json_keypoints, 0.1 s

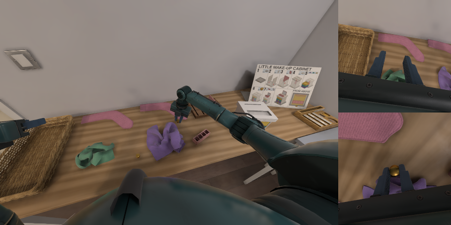R 558 -200 58, 5 7 -100, -69 -71 -9, 20. L 466 356 300, 83 -8 -55, -10 -100 0, 38. Base. Head -15 44. Camera 109 -20 587, 69 -19 -69, -26 -97 0
{"right": {"points": [551.8, -209.3, 177.1, 572.1, -186.0, 59.5, 544.3, -214.5, 55.8]}, "left": {"points": [366.1, 366.0, 366.8, 462.7, 327.3, 300.5, 468.3, 384.8, 300.2]}, "base": [0.0, 0.0, 0.000], "head": [-0.261, 0.768]}

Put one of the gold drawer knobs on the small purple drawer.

{"right": {"points": [497.9, -253.5, 194.5, 525.4, -220.9, 81.8, 509.5, -231.8, 76.6]}, "left": {"points": [365.5, 365.0, 367.4, 462.2, 326.4, 301.2, 467.7, 383.9, 301.0]}, "base": [0.0, -0.1, 0.000], "head": [-0.259, 0.768]}
